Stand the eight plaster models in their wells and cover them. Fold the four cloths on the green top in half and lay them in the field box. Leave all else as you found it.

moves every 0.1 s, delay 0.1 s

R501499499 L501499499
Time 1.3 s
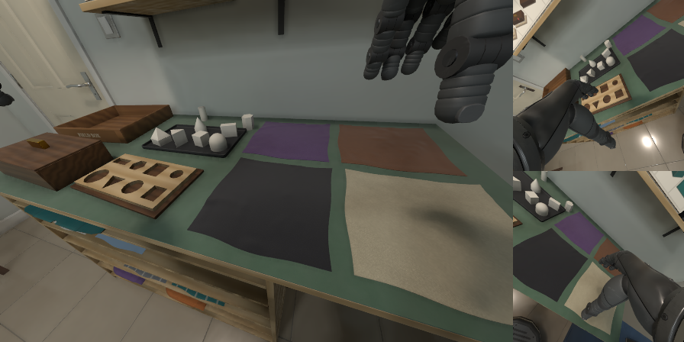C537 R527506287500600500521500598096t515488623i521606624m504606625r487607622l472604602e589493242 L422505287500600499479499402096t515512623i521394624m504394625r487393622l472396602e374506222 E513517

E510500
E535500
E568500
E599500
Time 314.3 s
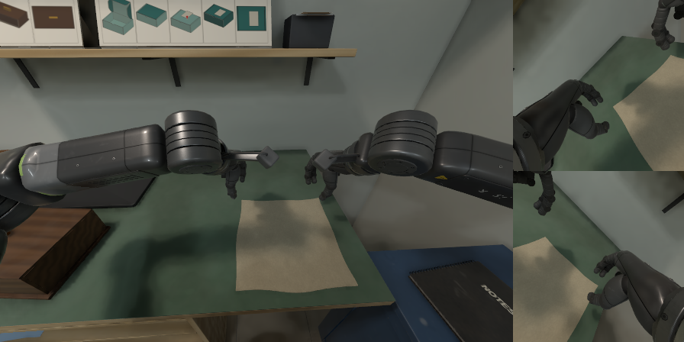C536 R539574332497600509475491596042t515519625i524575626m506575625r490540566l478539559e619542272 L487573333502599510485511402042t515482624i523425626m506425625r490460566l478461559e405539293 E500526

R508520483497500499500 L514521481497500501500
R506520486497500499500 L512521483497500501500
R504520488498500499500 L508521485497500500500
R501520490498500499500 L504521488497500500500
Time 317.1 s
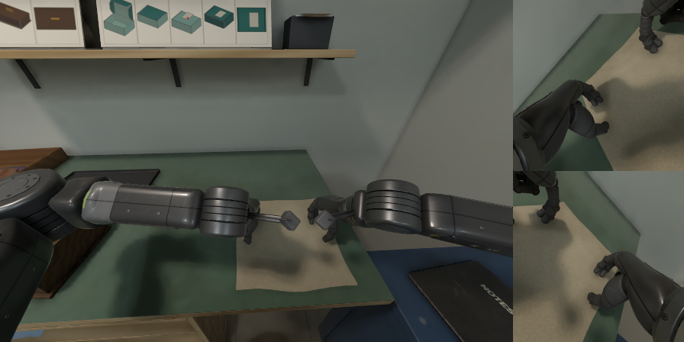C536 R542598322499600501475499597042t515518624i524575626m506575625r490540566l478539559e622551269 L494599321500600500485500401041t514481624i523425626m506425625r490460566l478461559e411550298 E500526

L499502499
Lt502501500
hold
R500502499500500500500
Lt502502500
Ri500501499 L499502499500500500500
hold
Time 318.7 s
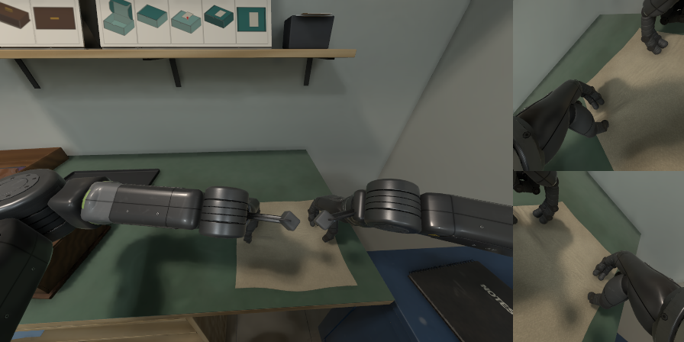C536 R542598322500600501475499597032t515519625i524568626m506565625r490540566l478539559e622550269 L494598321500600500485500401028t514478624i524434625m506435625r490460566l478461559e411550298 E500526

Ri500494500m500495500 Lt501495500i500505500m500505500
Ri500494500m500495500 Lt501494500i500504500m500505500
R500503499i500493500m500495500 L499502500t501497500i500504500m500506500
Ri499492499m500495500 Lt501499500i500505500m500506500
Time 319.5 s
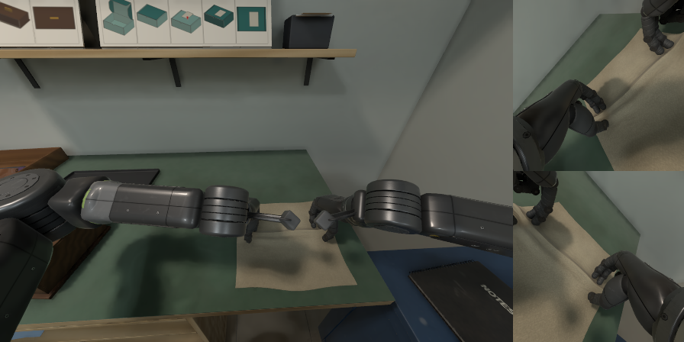C536 R542598322500600501475499597023t514520625i524561626m507554626r490540566l478539559e622550269 L494598321500600500485500401017t515478625i524446626m507445626r490460566l478461559e411550297 E500526

R500502498m500494500 Li499506499m499506499
Rt501508499i500497499m500498498 Lt500495499m499502499
Rt501513498i500495499m499497498r500500498l501500498 Lt500489498i499504498m500504498r500500499
Rt501515497i499494498m499496497r500500497 Lt501485497i499505498m500504498r500500497l501499498
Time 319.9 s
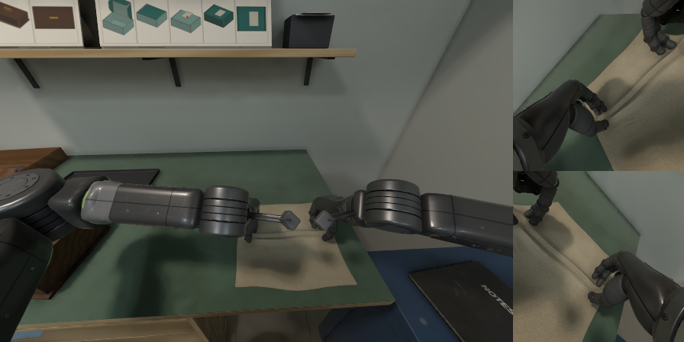C536 R542598322500600501475499597017t514522624i524559625m506550624r490540566l478539559e622550269 L494598321500600500485500401011t515476625i524451625m506449625r490460566l478461559e411550297 E500526

Rl501501497 Lt501485497i499504499m500504498
Ri499497499m500497499r500500497 Lm500503499r500500497l501499497
Rt501512497i499495499m500495498r500500497l500500498 Lt501486496i498506498m499506497r500500497
R500501500t502521493i499491497m499490495l500500498 Lt503476491i496511495m499511494l500500498
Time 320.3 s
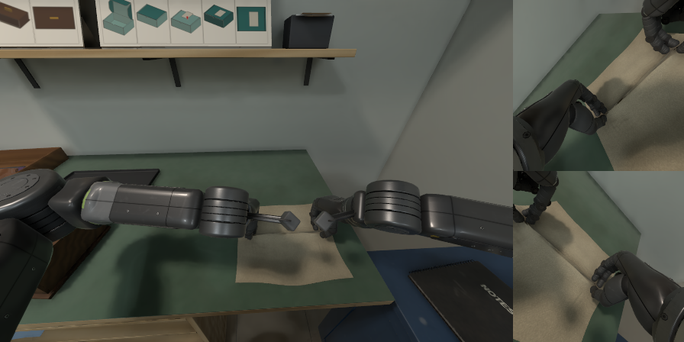C536 R542598322500600501475499597002t515533622i522554623m506547624r490540562l479540556e622550269 L494599321500600500485500401000t515467623i523454624m506452624r490460563l479460556e411550297 E500526

Rt503525491i498489496m498488493r500500497l500500498 Lt503472489i496513494m498513493r500500497l500500498
Rt503523491i498489496m498487493l500501498 Lt503472488i495512494m499513493l500500498
Rt503524490i498488496m498486493r500501497l500501498 Lr500499497l500499498
Rt503524490i498487495m498485493r500501497l500501498 Lt503475489i496511494m499513493r500499497l500499498
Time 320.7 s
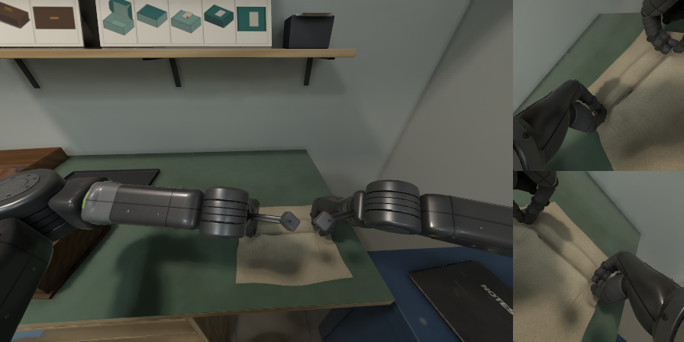C536 R542598322500600501475499597000t516535623i522552624m506547624r490541559l478541553e622550269 L494599321500600500485500401000t516462622i523456624m506454624r490460560l478460554e411550297 E500526

Rt503526489i498487495m498486492l500501498 Ll500499498
Ri498487495m498486492r500501498 Lt503475489m498513493r500499498l500499498
Ri498486494 Lt503475489
Rt503527488r500501499 Lr500499499
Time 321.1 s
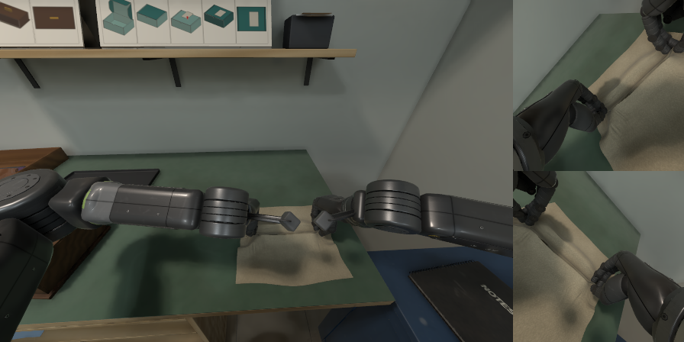C536 R542598322500600501475499597000t516535623i522551625m506546625r490542556l478542551e622550269 L494599321500600501485501401000t516460622i523455624m506457623r490459557l478458551e411550297 E500526

Rt503528488r500501499 Lr500499499
Ri498486494
R500500498 L499499499r499499499
R500496498 L499495499
R500492498 L499491499
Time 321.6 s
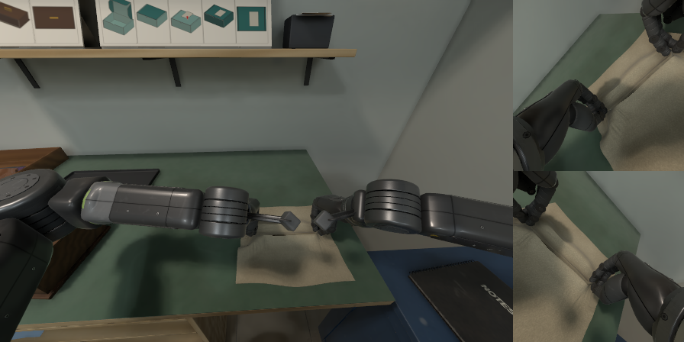C536 R542597322500600501475499597000t517538622i526548624m506546625r490543556l478542551e622550269 L494598320500600500485500401000t516459622i524454624m506458623r490458556l478458551e411550297 E500526

R501489499t502525489i494489495 L499488499r500499500
R500486499 L498486499
R500485499 L498485499
R499485499t502525488i494488494 L497484499
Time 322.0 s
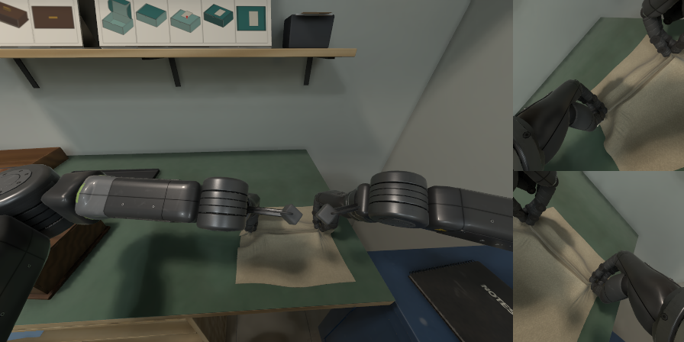C536 R542592322500600501475499597000t517539623i526548625m506546625r490543556l478542551e622548268 L494593320500600500485500401000t516459622i524454624m506458623r490457556l478458551e411547297 E500526

R500484500 L498484499
R500482500 L498483499501500500500
R500481499i493489495m498486491 L498481499
R499480500501500499500 L497480499501500501500
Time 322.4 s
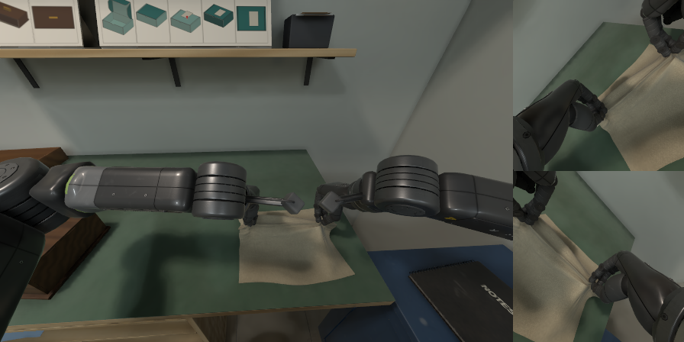C536 R542585322500600501475499597000t516539623i525549625m506546625r490543556l478542551e622545269 L494585320500600501485501401000t516459622i524454624m506458623r490457556l478458551e411543296 E500526

R498479501i494487494 L496479500501500501500e498486497
R498479503502500500500i498483492 L496478502502500500500
R497477504503500500500 L495476504503500500500
R496476505503500500500i495484493 L494476505503500500500
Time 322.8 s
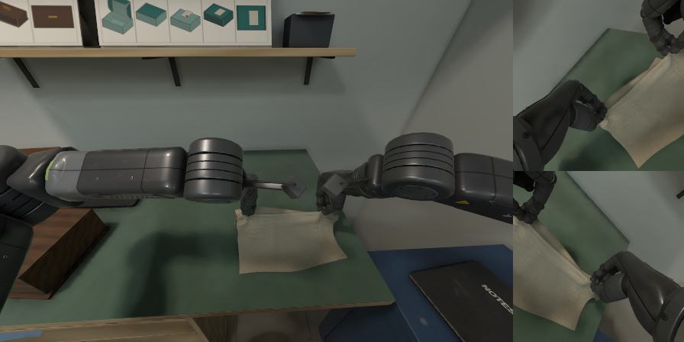C536 R541576323500600504475497597000t519540622i525551625m505540621r490543556l478542551e620542270 L493576321500600504485504401000t516459622i524454624m506458623r490457556l478458551e410538295 E500526

R496476506503500500500m499493495e495488503 L494476506503500500500
R495478508503500500500 L494477507503500501500
R495480509503500500500 L493479508504500501500
R495484509503500500500 L493483510504500500500
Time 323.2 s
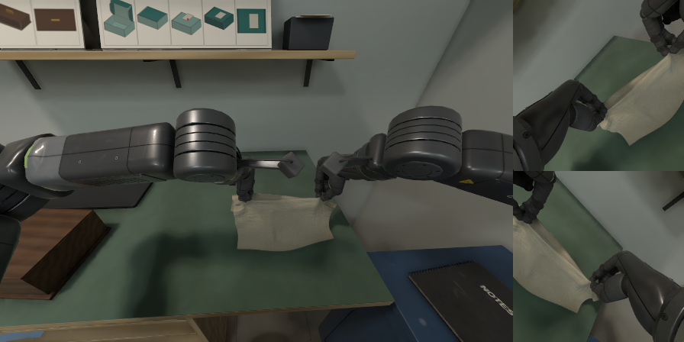C536 R539568327500600508475492597000t519540622i525550626m505539621r490543556l478542551e618538272 L491568325499600509485508401000t516459622i524454624m506458623r490457556l478458551e409534294 E500526

R494485510504500500500 L493485511503500500500
R494485511504500500500 L492486511503500500500
R494485512503500500500 L492486512504500500500
R494486513503500500500 L492486513504500500500
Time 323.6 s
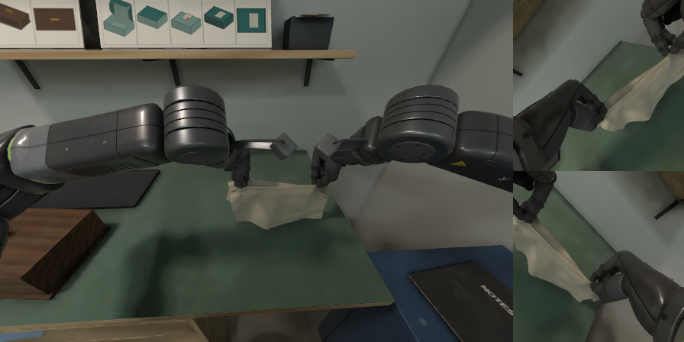C536 R537562332499599512475488596000t519540622i525550626m505539621r490543556l478542551e615536275 L488562330500599513485513402000t516459622i524454624m506458623r490457556l478458551e407533292 E500526

R493487514504500500500 L492487515503500501500
R493488515504500500500 L491487516503500501500
R493488516504500500500 L491488517504499500500
R493489517504500500500 L491489518504499500500
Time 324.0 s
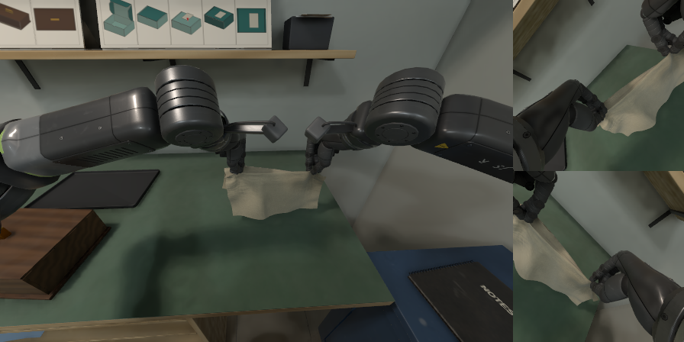C536 R533557339499599517475483595000t519540622i525550626m505539621r490543556l478542551e611534278 L485557338499598518485517403000t516459622i524454624m506458623r490457556l478458551e406532291 E500526

R493490518504500500500 L491490519504500500500
R493491518503500500500 L491491519503500500500
R492492518503500500500 L490492519503500500500e497499498
R493493518504500500500e490496507 L491493520504500500500e496500498
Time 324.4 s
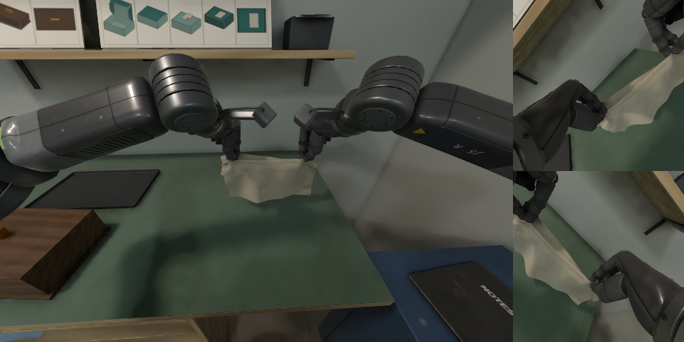C536 R530553347499598521475479595000t519540622i525550626m505539621r490543556l478542551e606533282 L482553346499598522485521403000t516459622i524454624m506458623r490457556l478458551e405532291 E500526

R493493518504500500500 L491493520504500500500e498500499
R493493518503500500500 L491494519503500501500e498503500
R493495517503500500500 L491495518503500501500e500503501
R493496517503500500500 L492496518503499500500e499502500
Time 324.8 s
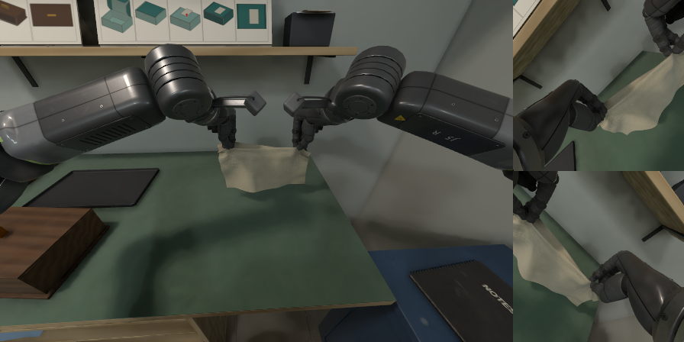C536 R527550355499597526475475594000t519540622i525550626m505539621r490543556l478542551e602531284 L479550354499597526484525405000t516459622i524454624m506458623r490457556l478458551e405532290 E500526

R494498516503500500500 L492497518503499500500
R494498515503500500500 L493497516
R495499514 L493499515502500500500
R495498513502500500500 L494498515503500500500
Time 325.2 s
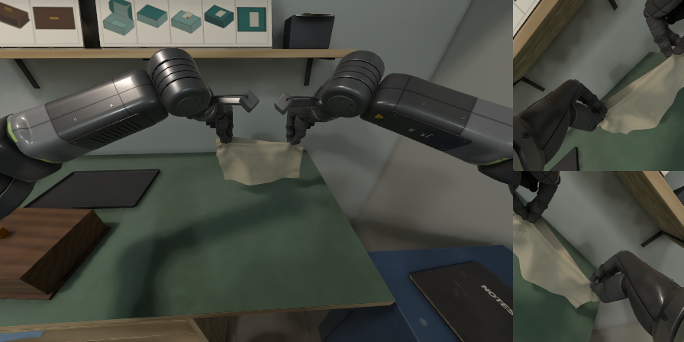C536 R524550362499596528475472593000t519540622i525550626m505539621r490543556l478542551e598531288 L476550362499596529485528405000t516459622i524454624m506458623r490457556l478458551e405533291 E500526

R496499512503500500500 L494499513
R497499509 L495499509
L497499504501500500500
hold
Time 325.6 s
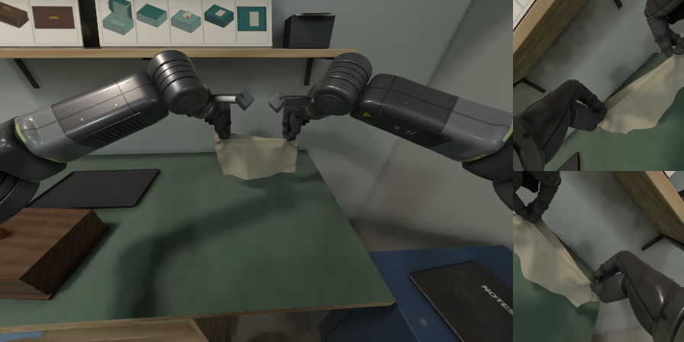C536 R523550366498595530475470592000t519540622i525550626m505539621r490543556l478542551e596532289 L475550366499595530485530406000t516459622i524454624m506458623r490457556l478458551e405534291 E500526

hold
hold
hold
hold
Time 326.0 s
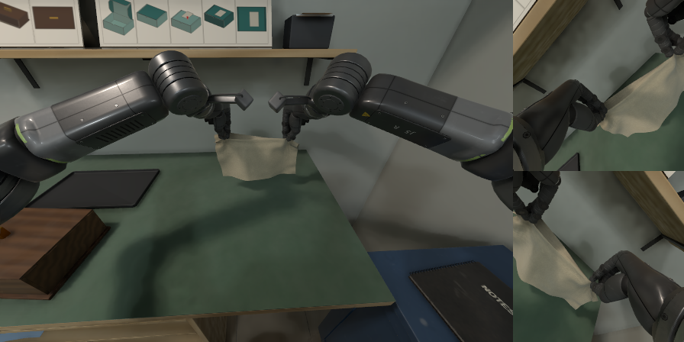C536 R523550366498595531475470592000t519540622i525550626m505539621r490543556l478542551e596532289 L475550366499595531485530406000t516459622i524454624m506458623r490457556l478458551e405534291 E500526

hold
hold
hold
hold
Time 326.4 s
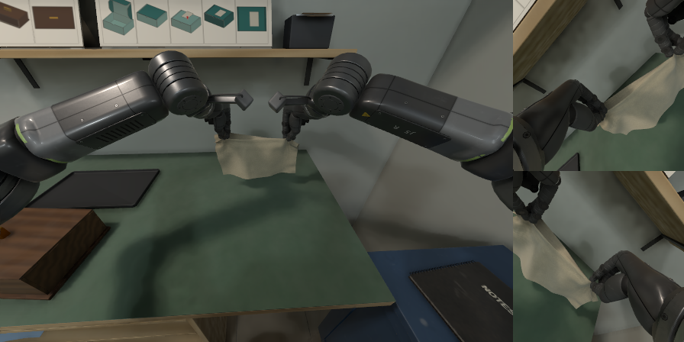C536 R523550366498595531475470592000t519540622i525550626m505539621r490543556l478542551e596532289 L475550366499595531485530406000t516459622i524454624m506458623r490457556l478458551e405534291 E500526

hold
hold
hold
hold
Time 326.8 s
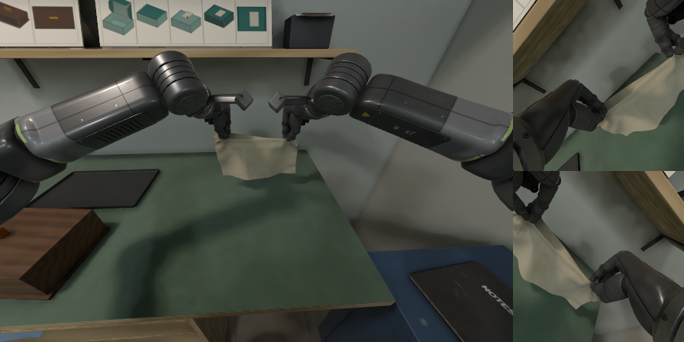C536 R523550366498595531475470592000t519540622i525550626m505539621r490543556l478542551e596532289 L475550366499595531485530406000t516459622i524454624m506458623r490457556l478458551e405534291 E500526

hold
R501496499501500500500 L500496499501500501500
R501493499502500500500 L500493499502500501500
R501490499503500500500 L500490499503499501500
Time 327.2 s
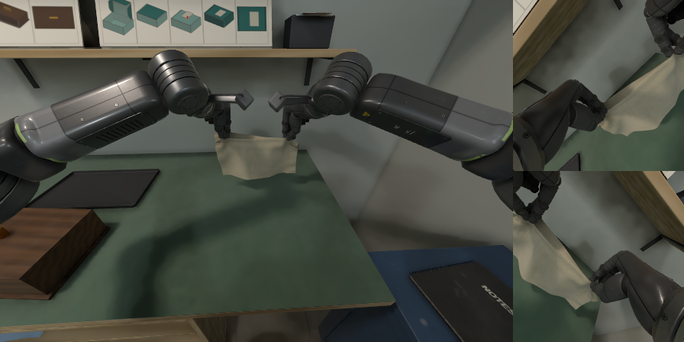C536 R523549366498595532475469592000t519540622i525550626m505539621r490543556l478542551e596531289 L475549366498595532484531406000t516459622i524454624m506458623r490457556l478458551e405534291 E500526

R501489498503500500500 L500489498503499500500
R501490498 L500490498503500500500
R501491499502500500500 L500492499
L500495499
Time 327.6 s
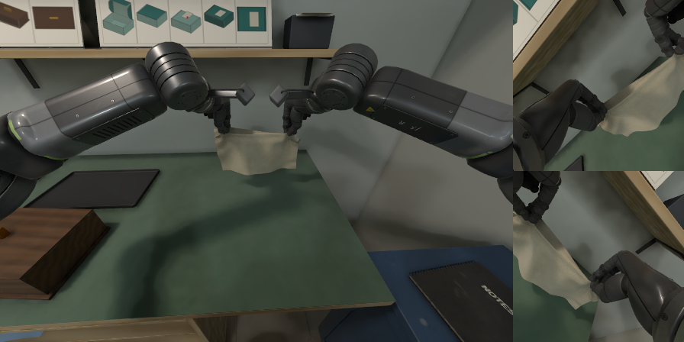C536 R523545366498594535475466591000t519540622i525550626m505539621r490543556l478542551e596530288 L475545366498594535485535407000t516459622i524454624m506458623r490457556l478458551e406532291 E500526

R500497499
hold
Rt500525489
Rt501520490m500498499
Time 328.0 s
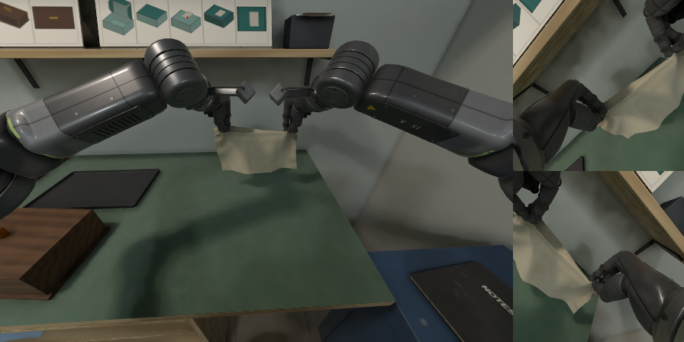C536 R523545366498594535475465590000t517547620i526551626m505535618r490543556l478542551e596530288 L475544366498594535485535407000t516459622i524454624m506458623r490457556l478458551e406532291 E500526

Rt502516492
Rt502516492 B500502500
B500506501
B501512501
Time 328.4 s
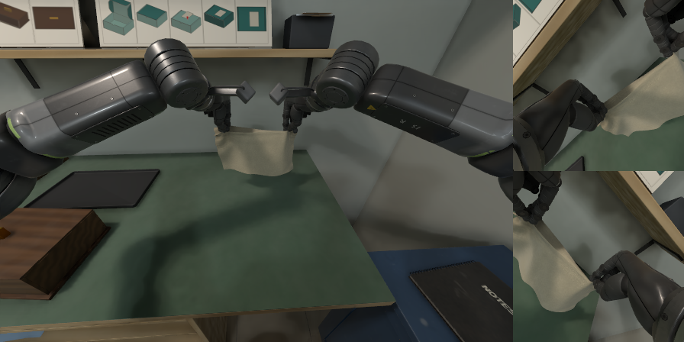C536 R523545366498593535475465590000t517548620i526551626m505536619r490543556l478542551e595530288 L475544366498594535485535407000t516459622i524454624m506458623r490457556l478458551e405532291 E500526

B501517501
B501522502
B501527502
B501531502
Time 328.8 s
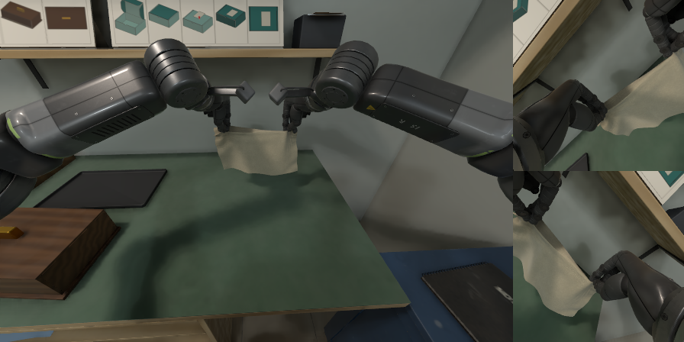C536 R522545366498594535475465590000t517548620i526551626m505536619r490543556l478542551e595530288 L475544366498594535485535407000t516459622i524454624m506458623r490457556l478458551e405532291 E500526

B501535503
B502539504
B502544504
B502548504
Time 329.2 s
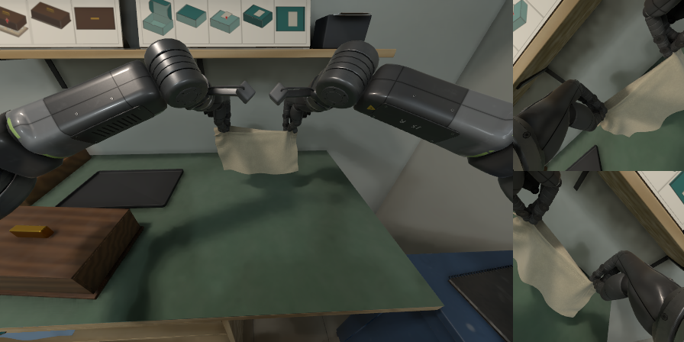C536 R522545366498593535475465590000t517548620i526551626m505536619r490543556l478542551e595530288 L475544366498594535485535407000t516459622i524454624m506458623r490457556l478458551e405532291 E500526

B502551504
B503555504
B503558505
B502561505
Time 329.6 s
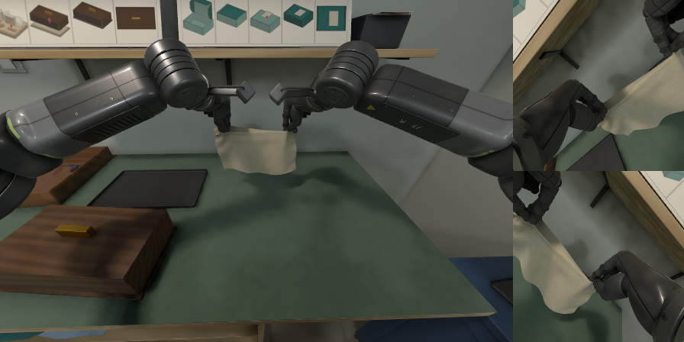C536 R523545366498593535475465590000t517548620i526551626m505536619r490543556l478542551e596530288 L475544366498594535485535407000t516459622i524454624m506458623r490457556l478458551e406532291 E500526

B502564506
B503566505
B503568506
B503569506
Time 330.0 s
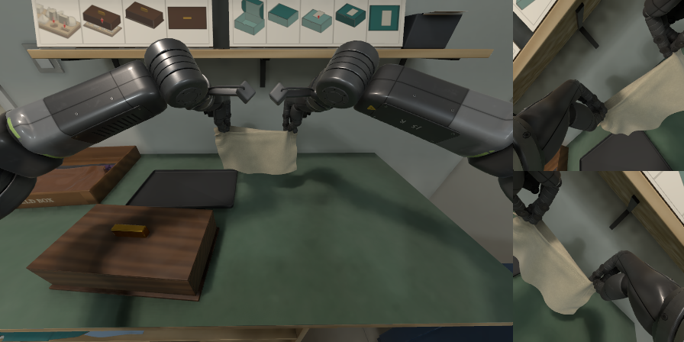C536 R523545366498593535475465590000t517548620i526551626m505536619r490543556l478542551e596530288 L475544366498594535485535407000t516459622i524454624m506458623r490457556l478458551e406532291 E500526

B503570506
B503572506
B503573506
B503574506
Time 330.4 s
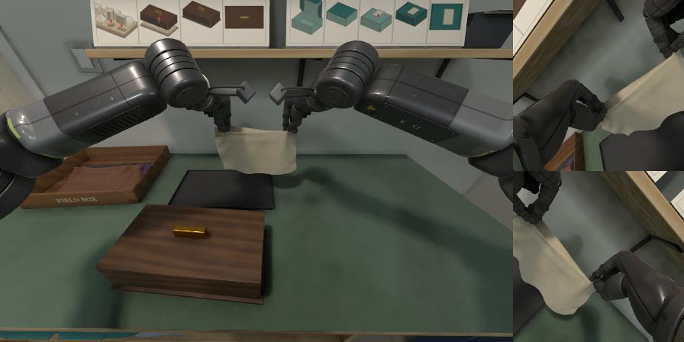C536 R523545366498594535475465590000t516548620i526551626m505536619r490543556l478542551e596530288 L475544366498594535485535407000t516459622i524454624m506458623r490457556l478458551e406532291 E500526

B503573506
B503572506
B503572506
B503571506
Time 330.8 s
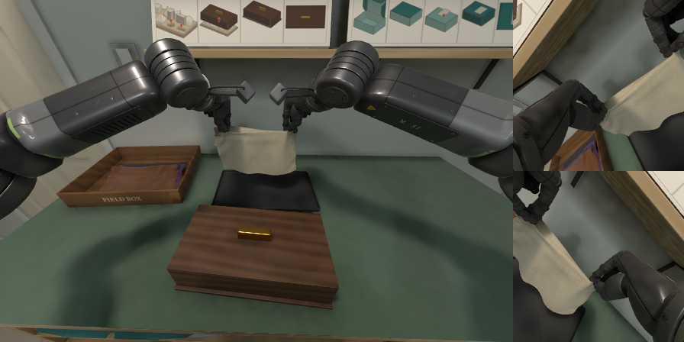C536 R523545366498594535475465590000t516548620i526551626m505536619r490543556l478542551e596530288 L475544366498594535485535407000t516459622i524454624m506458623r490457556l478458551e406532291 E500526

B503570506
B502567505
B502566505
B503563505
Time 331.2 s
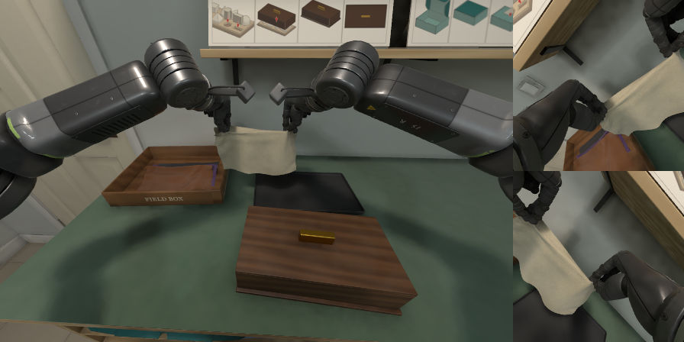C536 R523545366498594535475465590000t516548620i526551626m505536619r490543556l478542551e596530288 L475544366498594535485535407000t516459622i524454624m506458623r490457556l478458551e406532291 E500526

B503560505
B502557505
B502555505
B502550504
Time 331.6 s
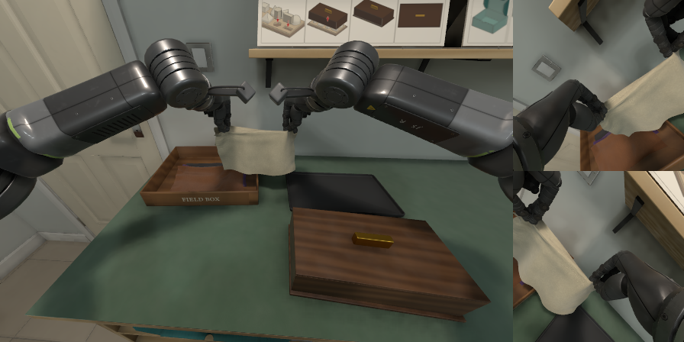C536 R523545366498594535475465590000t516548620i526551626m505536619r490543556l478542551e596530288 L475545366498594535485535407000t516459622i524454624m506458623r490457556l478458551e406532291 E500526

B502547504
B502543504
B502539503
B502535502
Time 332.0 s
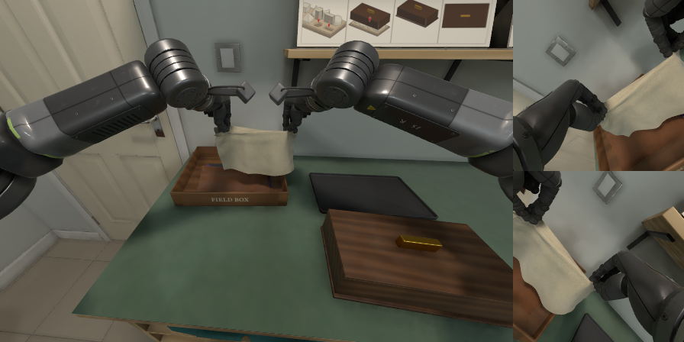C536 R523545366498593535475465590000t516548620i526551626m505536619r490543556l478542551e596530288 L475544366498594535485535407000t516459622i524454624m506458623r490457556l478458551e406532291 E500526

B501529502
L501499499 B501525503
B501520502
B501516501
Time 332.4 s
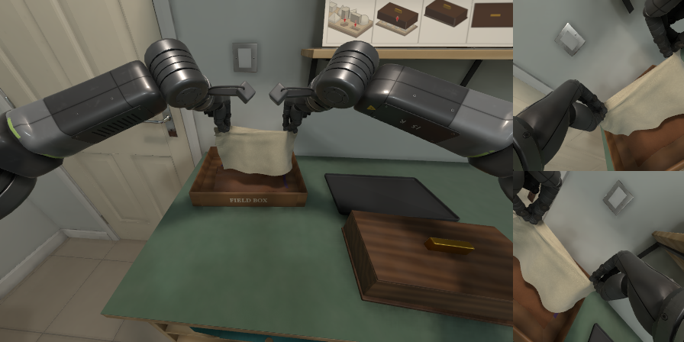C536 R523545366498593535475465590000t516548620i526551626m505536619r490543556l478542551e596530288 L475544366498594535485535407000t516459622i524454624m506458623r490457556l478458551e406532291 E500526

B500511501
B500506501
hold
hold
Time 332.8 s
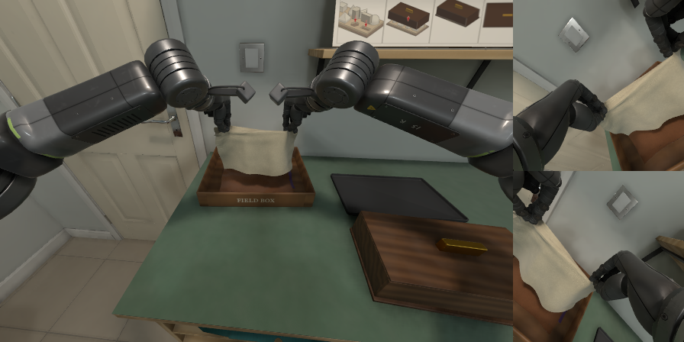C536 R523545366498593535475465590000t516548620i526551626m505536619r490543556l478542551e596530288 L475544366498594535485535407000t516459622i524454624m506458623r490457556l478458551e406532291 E500526

hold
hold
hold
L499499499
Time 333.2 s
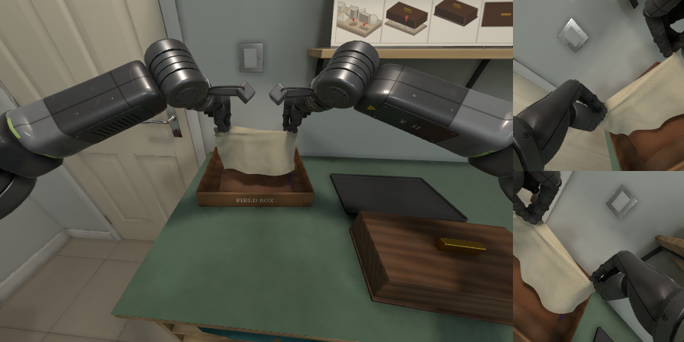C536 R523545366498593535475465590000t516548620i526551626m505536619r490543556l478542551e596530288 L475544366498594535485535407000t516459622i524454624m506458623r490457556l478458551e406532291 E500526

R500499499
hold
hold
hold
